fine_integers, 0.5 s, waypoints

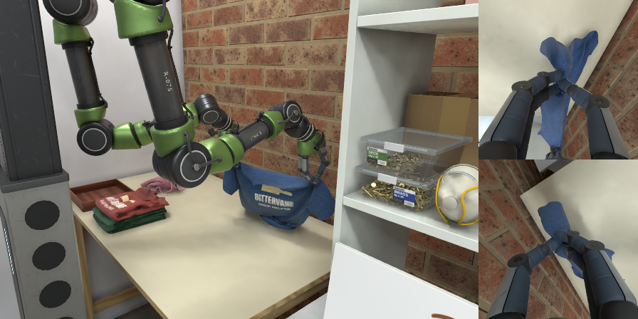R 608 -228 237, 24 0 -97, -92 32 -23, 0, tips 0 -7 144, 12 4 147, -12 4 146. L 521 58 237, 24 0 -97, 95 22 23, 0, tips 0 8 145, 12 -4 146, -12 -3 146. Base. Camera -224 -889 587, 60 75 -27, 78 -63 0
60842,-22763,23657,-17085,23942,-2109,0,0,-705,14445,1152,427,14676,-1151,356,14602,52090,5770,23688,18389,23003,2187,0,0,794,14454,1152,-361,14608,-1152,-291,14624,0,0,0

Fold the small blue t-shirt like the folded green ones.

61321,-20579,35657,-16083,22720,-3406,39,0,2264,12473,1152,-2142,13212,-1152,-1952,13236,57417,9180,35688,16943,22159,3632,0,0,-2159,12525,1151,1975,13240,-1152,2196,13164,-15,-4,0
